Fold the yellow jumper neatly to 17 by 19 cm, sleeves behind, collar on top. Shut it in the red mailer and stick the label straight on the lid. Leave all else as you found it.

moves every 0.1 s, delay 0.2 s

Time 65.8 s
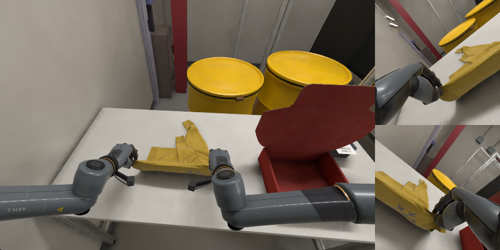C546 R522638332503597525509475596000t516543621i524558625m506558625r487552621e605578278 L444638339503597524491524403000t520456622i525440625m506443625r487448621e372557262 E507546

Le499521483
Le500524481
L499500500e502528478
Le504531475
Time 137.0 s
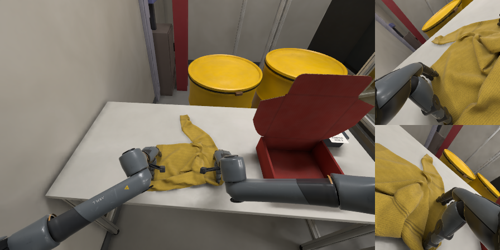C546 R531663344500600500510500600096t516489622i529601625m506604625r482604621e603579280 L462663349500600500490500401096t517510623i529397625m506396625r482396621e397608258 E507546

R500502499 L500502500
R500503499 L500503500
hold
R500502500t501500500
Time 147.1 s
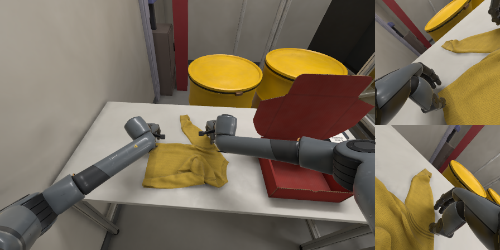C546 R526657383500600500491500600035t517521624i526573625m506573625r485573621e584575296 L459658379499600499491498400033t517478623i526429624m506428624r485428621e406605280 E507546

R498505505500498501500 L501504500
R498506503500498500500 L500504499501500499500
R498506502500498500500 L500504499
R498506501500498500500 L500504500
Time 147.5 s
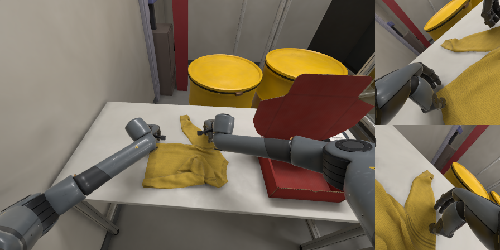C546 R524659385500600500487500599036t517520624i526573625m506574625r485574621e581576297 L459660379499600499491499400033t517478623i526429624m506428624r485428621e407606280 E507546

R499506501500498500500e496500502 L500504500
R500506501 L500504500501500500500
R500504501500499500500 L500503500
R500503499
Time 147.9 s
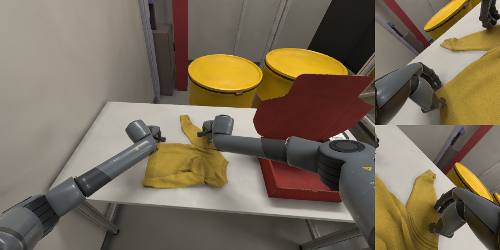C546 R524662386500600500485500599036t517520624i526573625m506574625r485574621e580577297 L459661379500600499491499400033t517478623i526429624m506428624r485428621e407607279 E507546

hold
R500500500
hold
hold
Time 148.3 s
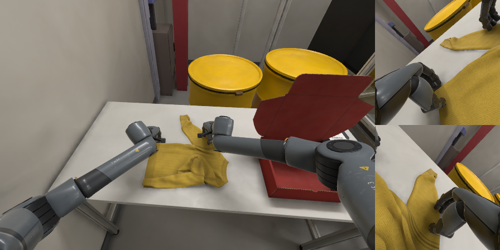C546 R524663386500600500484500599036t517520624i526573625m506574625r485574621e579577297 L459662379500600500491500400033t517478623i526429624m506428624r485428621e407607279 E507546

R500501500 L500502499
R500502500 L500503499
R500503499 L500503500
R500504499 L500503500
R500504500 L500504500
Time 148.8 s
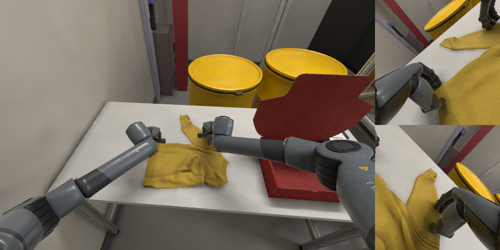C546 R524664386500600500484500599036t517520624i526573625m506574625r485574621e579577297 L459663379500600500491500400033t517478623i526429624m506428624r485428621e407607279 E507546

R500505500t500499500
hold
R500504500t500501500i500498500m500498500r500498500 L500504500t500498500i500502500m500502500r500502500
Rt500506499i500497499m500498499r501494500 Li500501500m500501500r501506500
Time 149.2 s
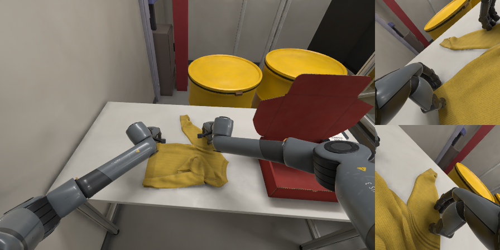C546 R524664387500600500484500599036t517520623i526573625m506573625r485574621e579578298 L459663380500600500490500400033t517478623i526429624m506428624r485428621e407607280 E507546

Rt501513498i499493499m500496499 Lt501492499i500504499m500502500
Rt502518496i499491498m500495498 Lt501500500i500500501m500499500r500501500
R500504500r500498500 Lt501494500i500503500m500502500r500502500
Rt501505499i500497500m500497500r500497500 Lt501488498i499507499m500504499r500502500
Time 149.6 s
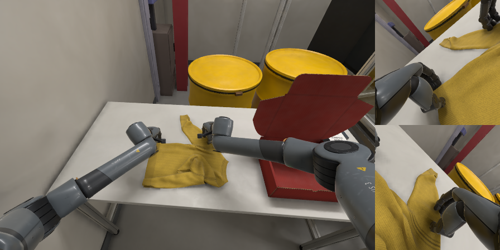C546 R523664386500600500484500599021t517530622i525567624m506570624r486568621e579578298 L459663380500600500490500400028t517475623i525432624m506429624r486433621e407607280 E507546

R501503500t499497502i500501501r500497500 L500504500t501485497i499509498m500505499r500504500
R501504500t499494502r500497500 Lt501490498i500506499m500504500r500504500
R501504500500500500500t499495502r500497500 Lt500499500i500502500m500503500r500504500
Rt499495501i500502501r500497500 L500503501t500504501i500499500r500504500
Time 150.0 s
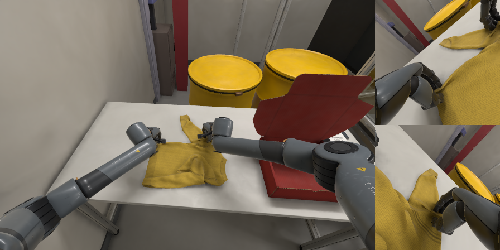C546 R523664386500600500484500599014t518535621i525564623m506567624r486565621e579578298 L459663380500600500490500400011t518463621i525439623m506434623r486436621e408607280 E507546

R501505500t499495502 L500504500t500505502i500499501
Rt499495502i500503501m500500501 Lt500505502i500498501m500500501r500502500
Rt500495502 L499505500t499506502
R501505499i500502501m500499500r500499500 Lm500501501r500502500
Rm500499500
R501505500t500495501i500501501r500501500 Li500498500m500499500r500499500
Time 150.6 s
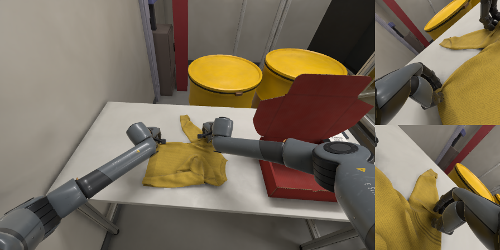C546 R523664387500600501484499599016t517533622i525565624m506567625r486562621e579578298 L459663380500600501490501400012t518466622i525438624m506436624r486440621e408607280 E507546

Rt499493501i500503500m500502500r500505500 L499505499t499506501i500496500m500497500r499494500
Rt499492501i500504500m500503500r499508500 Lt499508501i500495500m500496500r499491500
R501504500 Lt499508502
Rt500493501i500503501 Lt499508502
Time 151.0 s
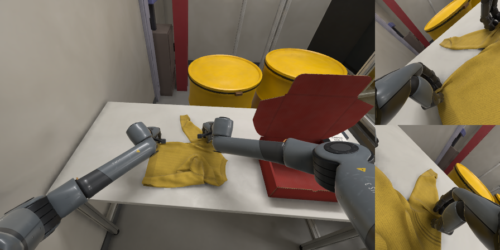C546 R523664387500600501484499599019t517531623i525566624m506567624r486564621e579578298 L459663380500600501490501400016t517467622i525436624m506435624r486438621e408607280 E507546

Rt500497501i500499501m500498500r500499500 Lt500504502i500501501m500501501r500501500
R501505499t500503500i500499500m500499500r500495500 Lt500498500i500502500m500502500r500505500
Rt501510498i500496499m500497499 Lt501490498i500506499m500504499
Rt501514497i499493498m500497499r500495500 L500505500t501486496i499508497m500505498r500505500
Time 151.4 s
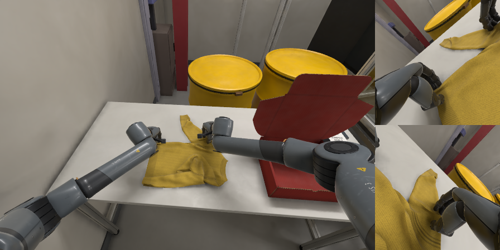C546 R523664387500600501484499599024t517527623i525568625m506568624r486568621e579578298 L459663380500600500490501400020t517470623i525433625m506433625r486433621e407607280 E507546

R501504501t501513497m500496499
Rt501511496i500494498m500496499 L500504501t501491497i500506499m500504499r500502500
R501504500t501508498i500495499r500498500 Li500503500r500502500
Rt500503499i500497500m500498500r500498500 Lt501497500
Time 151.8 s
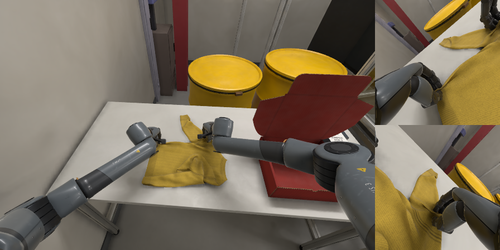C546 R523664386500600501484499599006t518540620i525562623m506564623r486563621e579578297 L459664380500600500490500400002t518458620i525440622m506438623r486439621e408607280 E507546

Rt500499501i500499501 L499504499t500499501i500501500r500502500
Rt500497502r500498500 Lt500502501r500502500
R501505500t500496502i500501501m500500501r500498500 Lt500504502i500500501m500500501r500502500
Rt499495502r500498500 L500505500t500506502i500499501r500502500
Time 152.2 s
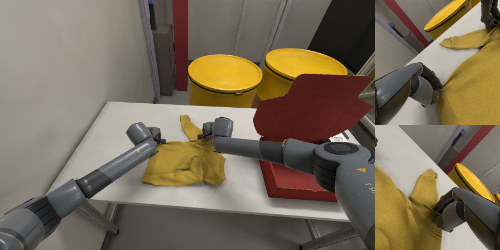C546 R523664386500600501484499599003t518541621i525560623m506562623r486560621e579578297 L459663380500600501490501400001t518457620i525441623m506439623r486441621e408607280 E507546

R501505499r500498500 Lt500504502
Li500499500m500501500
Rt500498501m500499500 Lt500501501r500501500
Rt500504499i500498499m500497499r500499500 Lt500496499i500503499m500503499
Rt501510496i500494498m500496498 L499505499t501491497i499506498m500504499
R501505500t501511496i499493498m500496499 Lr500501500
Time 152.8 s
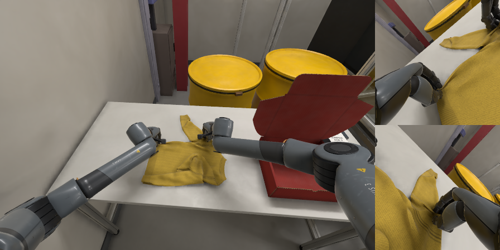C546 R523664387499600501484499599005t517540622i525560624m506562624r486558621e579579298 L459663380500600501491501400002t518459621i525441623m506440624r487443621e408607280 E507546

Lt501492497i499506498m500503499
Lt501492497i499507498m500503499
Rt501509496m500497499r500499500 Lt501491497r500501500
Ri500494498
Lt501491496i499507498m500503499
Lt501490496i499508498r500501500
hold
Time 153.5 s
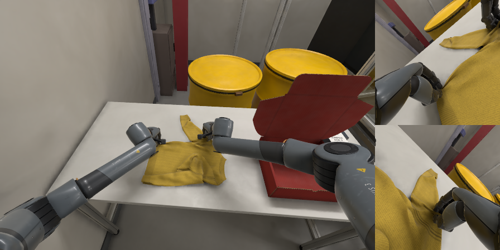C546 R523664387499600501484499599000t517542621i525558623m506559623r487556621e579579298 L459663380500600501490501400000t518457621i524443624m506444624r487446621e407607280 E507546

Lm500503499
Lm500504499r500501500
hold
Lt501489496i499508497
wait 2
R501500499 L499502500500500500500
R502496499500501500500 L499500500501500500500
R503491500502501500500 L499498500503500500500
R502488499502501500500 L499495499504500500500
R502486497502502500500 L499493499504500500500
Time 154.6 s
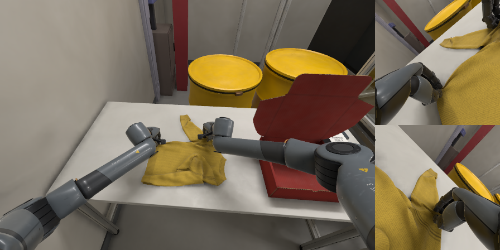C546 R524663386499600501484499599000t517543621i525558623m506559623r487556621e581578296 L459663379500600502490502400000t518457621i524442624m506444624r487446621e407608278 E507546

R502485497502502500500 L499492499504500500500i499509497
R503486496502502500500 L499492499504500499500
R502487496503502500500 L499493499504500499500r500501500
R502487495503502500500 L499494498505500500500
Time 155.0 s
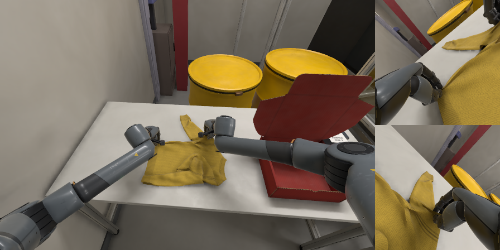C546 R525657385500600505487495599000t517543621i525558623m506559623r487556621e585576295 L459660379501600508490508401000t517457621i524442624m506444624r487446621e405608276 E507546

R502487493503502501500 L500493497506500500500m500504499
R502486490504502501500 L499494495507500499500
R502486487504502500500e514495493 L499494494508500499500t501488496
R501487483504502500500e514496492 L498494491508500499500
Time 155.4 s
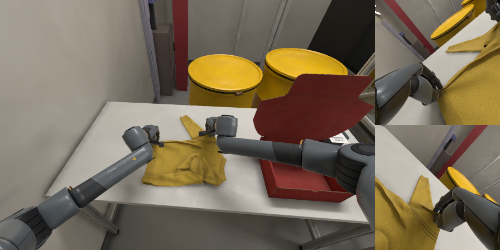C546 R526652382499600510490490599000t517543620i525558623m506559623r487556621e590575292 L459657378501599516490516402000t517457621i524442624m506444624r487447621e404609271 E507546

R500488481505503501500t502509497e514499490 L498494489508500499500t501488495
R500490479505503501500 L498496489509500499500t501488495i499510496m500505498r500501500
R500494479505503500500 L499497489509500499500i499511496
R499498479505502500500m500497499 L499500489508500500500
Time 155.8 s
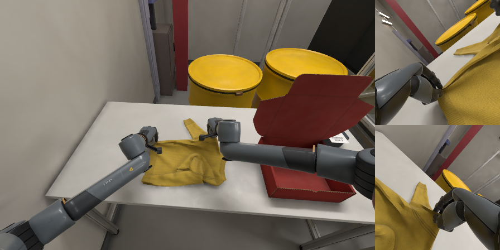C546 R526646375499599517494483598000t517543621i525558623m506559623r487556621e596575288 L458655375503596527491528404000t518456622i524442624m506444624r487447621e403611263 E507546

R499502479505502500500 L499502490508500500500
R498504478505502500500t501509497 L499503490507500499500
R498505478506502500500r500499500 L499503490507500499500
R499505480506502500500i499493498e504509491 L499503491507500499500e507507480
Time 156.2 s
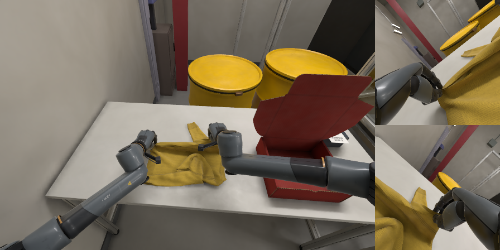C546 R526645366500597525497475597000t517543621i525559623m506559624r487556621e600579283 L458654371504592539491539408000t518456622i524442625m506444624r487448621e404614254 E507546

R499506482505502500500t502510496m500496499e503508492 L499504491507499499500e509507481
R498507484504502500500e501509493 L499505493507499500500
R498508486504502500500e500509494 L498505494506500500500
R499508487503501500500i499492497r500499500 L499505494505500499500
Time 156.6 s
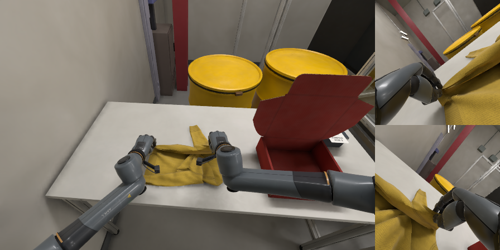C546 R525647358501595532500468595000t517543621i525559624m506559624r487556621e601583279 L457656367505588548492548413000t518456622i524442625m506444624r487448621e408617245 E507546

R499509489503501500500m500496498 L499505495505500499500
R499510490503501500500 L499505496505500500500
R499509491503501500500 L499505496504500500500
R499509492502501500500 L500504497504500499500
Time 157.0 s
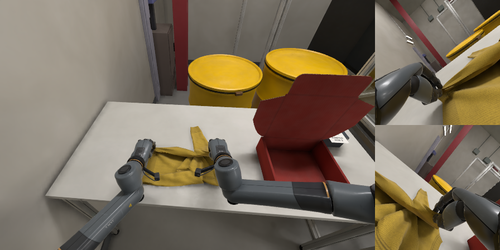C546 R524651353501593537502463593000t517543621i525559624m506559624r487555621e601586277 L457658365505584555492555417000t518456622i524442625m506444624r487448621e414620239 E507546

R499509494502501500500 L499505497504500499500
R499509495502501500500 L499504498504500500500
R499508496 L499505498503500500500e523505490
R500505498501500500500 L500503499e516503494
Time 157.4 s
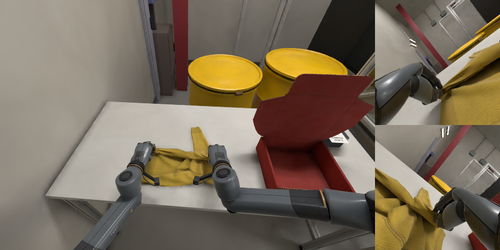C546 R524654350502591541504459591000t517543621i525559624m506559624r487555621e600590275 L457660364506580559492560420000t517456622i524442625m506444624r487448621e422623233 E507546

hold
hold
hold
hold
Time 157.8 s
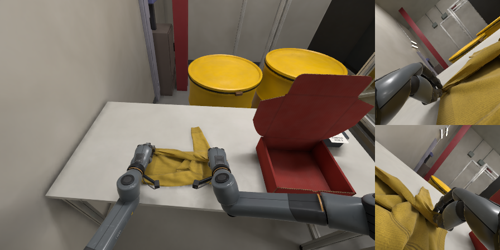C546 R524656349502591542504458591000t517543621i525559624m506559624r487555621e600591274 L457661363506579561492561421000t517456622i524442625m506444624r487448621e426623232 E507546

hold
Lt501492497i499509497m500503498r500499500
Lt500501500i500503499m500500499r500495500
Rt501506498i499494499m500497499r500501500 Lt499509502i500499500m500497500r499493500
Rt500498501i500498500m500499500r500503500 L500499499t499510502r499493500
Rt500492502i500500501m500501500r500505500 Lt499510502i500498500m500497501
Rt500489502i500503500m500502500r499506500 Lt500505500i500498500
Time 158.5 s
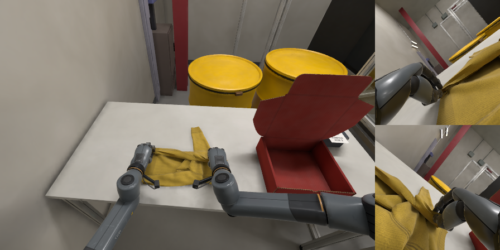C546 R524656349502591542504458591000t517543621i525558624m506559624r487556621e600591274 L457661363506579561492561421004t517462623i524442624m506442624r486442621e426623232 E507546

R500499499t500488502i500505501m500504501r500506500 Lt500503500i500497500m500497500r500497500
Rt500494501i500503500m500502500r500502500 L500500499i500498500m500498500r500498500
R500499499t500495500i500505500m500505500r500504500 Lt500504500i500496500m500496500r500496500
Rt500499500i500501500m500502500r500502500 L500499498t500502500i500498500m500498500r500498500
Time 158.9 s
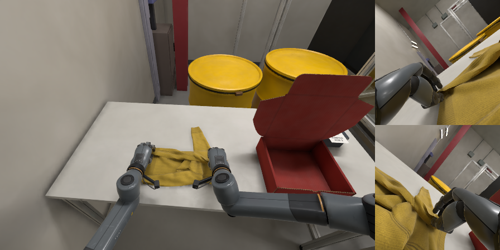C546 R524656349502591542504458591014t517531624i525562625m506562625r486562621e600590274 L457660363506579561492561421012t517467623i525439624m506439625r486439621e426623231 E507546

R500499499t500495500i501506500m500506500r499506500 L500498498t500505500i500495500m500495500r500495500
R500498499t500498500i500502500m500502500r500502500 L500498498t500502500i500498500m500498500r500498500
R501498499t500494500i501506500m500506500r499506500 L500497498499500500500t500505500i500495500m500495500r500495500
R501497498499500500500t500498500i500501500m500501500r500502500 L500496498498500500500t500502500i500498500m500498500r500498500
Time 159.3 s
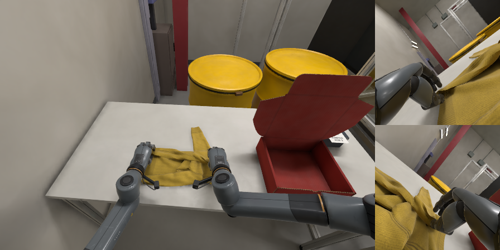C546 R524655349502591542504458591022t517527624i525566625m506566624r486566621e600590274 L457660362506579561492561421020t516471623i525435624m506435625r486435621e426623231 E507546

R500493497498499500500t500495500i500505500m500505500r500505500 L499492498498500501500t500504500i500496500m500496500r500496500
R500489497497499500500t500498500i500501500m500501500r500501500 L499490496496500501500i500498500m500498500r500498500
R501486496497499500500t500496500i500504500m500504500r500504500e507489502 L499488494495500500500t500504500i500497500m500497500r500497500
R503484495497499500500t500499500i500501500m500501500r500501500 L499486493495500500500t500502500
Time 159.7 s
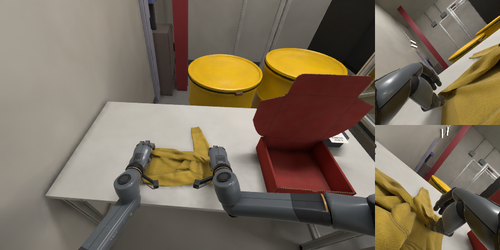C546 R524653348501592539503461592030t517523624i526570625m506570624r485570621e602589274 L456657361506581558492558419027t516475623i525431624m506431625r485431621e417621232 E507546

R503483495497499500500t500496500i500504500m500504500r500504500 L499485493495500501500t500503500i500497500m500497500r500497500
R503484495497499500500t500498500i500502500m500502500r500501500 L499485494495500501500
R503487495498499500500t500497500i500503500m500503500r500503500 L499487498495500501500t500502500i500498500m500498500r500498500
R504490494497498499500 L501490501495501501500
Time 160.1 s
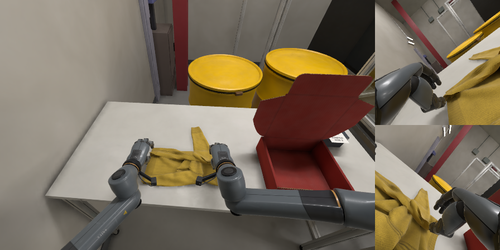C546 R525646346501594535502465594036t517520624i526573625m506573624r485573621e605584274 L456651358505585552492552415033t516478623i526429624m506428625r485428621e407616235 E507546

R506492494496498499500 L505492504494501501500
R508493494497497500500t500499500 L509493506493501501500
R510494493497497500500 L512492510493501501500
R511494493496497500500e511483494 L515493512493502501500
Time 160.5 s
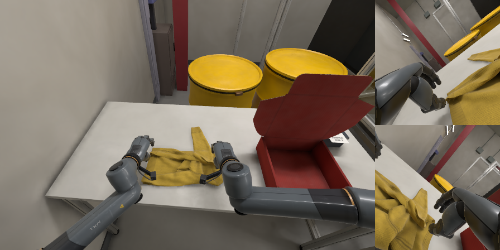C546 R528642343500595531498469595039t517519624i526575625m506575624r485575621e609579272 L458647359504590544490544411035t516479623i526428625m506427625r485427621e402613243 E507546

R512493493496497500500 L519493514493502501500
R513494493496497500500 L521494517494502501500
R514495492496497500500 L523494518494502500500e509499536
R515495492496497499500 L524494519493501501500t501501500
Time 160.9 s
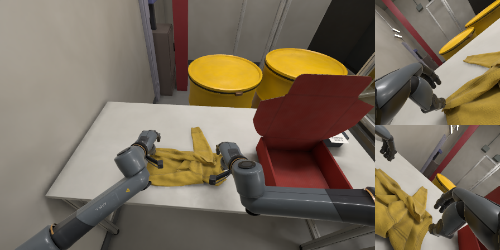C546 R533640339499597526494474596039t517519624i526575625m506575624r485575621e614573268 L465645365504594535487535407035t516479623i526428625m506427625r485427621e403613256 E507546

R514495493497497499500 L525494519493501501500
R513496494497497500500t500499500i500501500m500501500r500501500 L526495519494502501500
R512496495496497500500 L525496519494502501500
R511497496496497500500 L524497519494501501500
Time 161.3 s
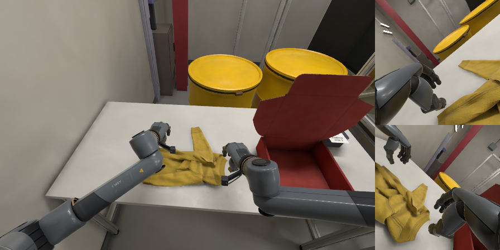C546 R539638336498598521490479597040t517519624i526575625m506575624r485575621e618566263 L476643373503597526485526405035t517479623i526428625m506427625r485427621e409613271 E507546

R509498496497497500500 L523497518494501500500
R508498497497497500500 L522498517494502500500
R506498499497498499500 L520499515495502501500
R504499500497498499500 L518500513496501501500
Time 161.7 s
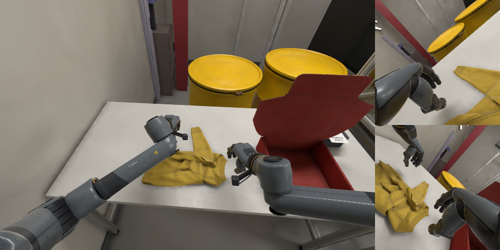C546 R543637334498599515485484598041t517518624i526576625m506576625r485576621e621561259 L486642381503599516482516403035t517479623i526428625m506427625r485427621e419611283 E507546

R503500500498498500500 L517502512496500500500
R503500499499498500500 L516503512497500500500
R503500499499498500500 L516505511497500500500
R503500500499498500500 L515507511497500501500
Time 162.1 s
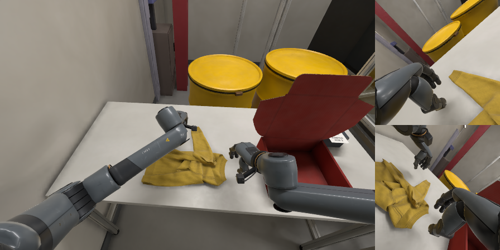C546 R544636334498599512482487598041t517518624i526576625m506576625r485576621e621559258 L493643386502599510481510402036t517479623i526428625m506427625r485427621e427608291 E507546

R502500500499498500500 L515509510498500501500
R502500500499498499500 L514510510498500500500
R501500500499498499500 L514510510498500500500
R501500500499498500500 L514510510498500500500
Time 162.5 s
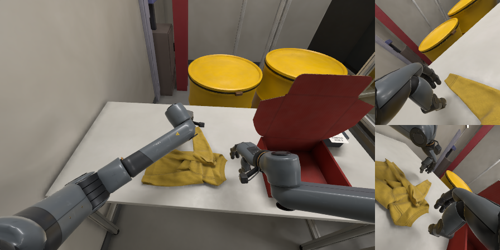C546 R546637334498599511479489597041t517518624i526576625m506576625r485576621e622558258 L500647390501600506481506402036t517479623i526428625m506427625r485427621e435606296 E507546

R501500500499499500500 L513511509497500500500
R501500500499499500500 L512511508
R500500500499498500500 L512511508498500501500
L511510507498500501500
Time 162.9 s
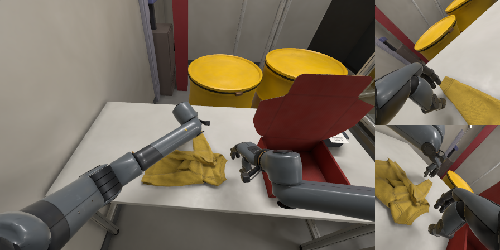C546 R546637334498600509477490597041t517518624i526576625m506576625r485576621e622557258 L505651394501600502481502402036t517479623i526428625m506427625r485427621e443603299 E507546

R501499500 L507506504
hold
hold
hold
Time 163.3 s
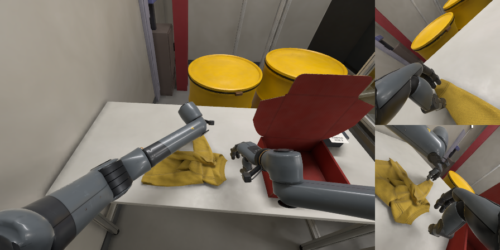C546 R546637334498600509476491597041t517518624i526576625m506576625r485576621e622556258 L508654396500600500481500402036t517479623i526428625m506427625r485427621e448601301 E507546

hold
hold
L502503501500499500500
L503505501500498500500
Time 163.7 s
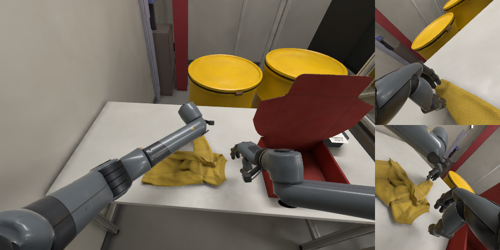C546 R546636334498600509476491597041t517518624i526576625m506576625r485576621e622556258 L508654396500600500481500402036t517479623i526428625m506427625r485427621e448601301 E507546

L504506501500497500500
L504507501500496500500
L504508501500496500500
L503508501500496500500t500501500i500499500m500499500r500499500
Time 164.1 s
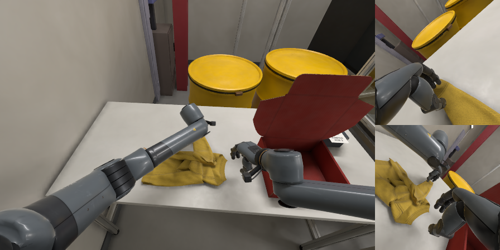C546 R546636334498600509476491597041t517518624i526576625m506576625r485576621e622556258 L510657397500600500486500401036t517479623i526428625m506427625r485427621e451601301 E507546

L502507500500496499500
L501507500500497500500i500498500m500498500r500498500
L501507500500498500500m500499500r500499500
L501505500500498500500t500501500m500499500r500499500
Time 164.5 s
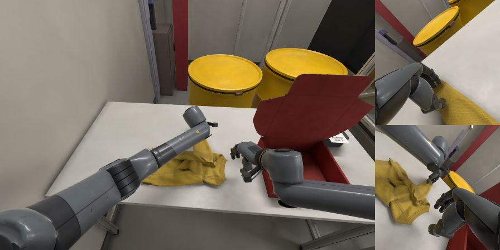C546 R546636334498600509476491597041t517518624i526576625m506576625r485576621e622556258 L511660397500600500491500400037t517480623i526427625m506426625r485426621e454600301 E507546

L500504500
L500503500501499500500
L500502500
hold
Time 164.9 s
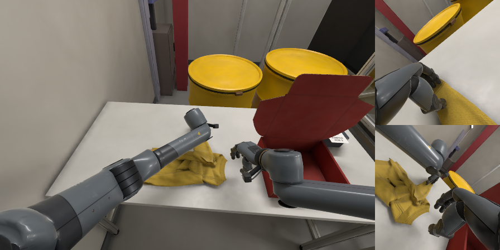C546 R546636334498600509476491597041t517518624i526576625m506576625r485576621e622556258 L511662397500600500493500400039t517481623i526426625m506425625r485425621e455600301 E507546

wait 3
L500501500
L499503500
L500503499
L500503499
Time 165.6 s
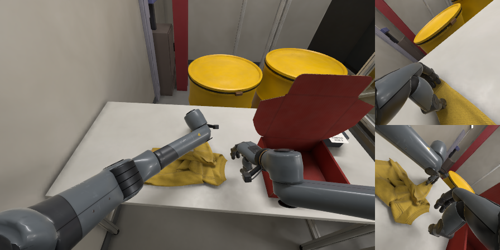C546 R546636334498600509476491597041t517518624i526576625m506576625r485576621e622556258 L511663397500600500493500400039t517481623i526426624m506426625r485425621e456600301 E507546

hold
Lm500499500
hold
Lt500498500i500501500m500501500r500504500
L499504500t500491499i500505500m500503500r501506500
Lt501484497i499509499m500505499
L500503499t501482496i499510498m500505499
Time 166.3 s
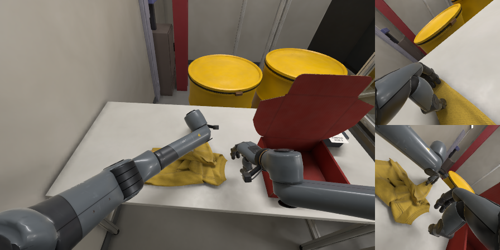C546 R546636334498600509476491597041t517518624i526576625m506576625r485576621e622556258 L511663397500600501493501400038t517480623i526426624m506426624r485427621e456600301 E507546

Lt501486497i499509498m500506499r500503500
L500503499m500505500r500504500
Lt500495500i500504500m500504500r500504500
L499503499t500496500i500504500m500504500r500504500
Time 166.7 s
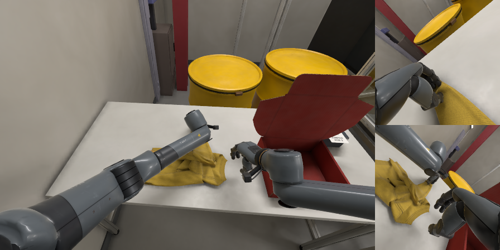C546 R546636334498600509476491597041t517518624i526576625m506576625r485576621e622556258 L511663397500600501493501400011t518462620i525437623m506432623r486432621e456600301 E507546

Lt500499500i500502500r500504500
Lt500503502i500500501m500502501r500505500
Lt499505502
Lt499506502i500498501r500503500
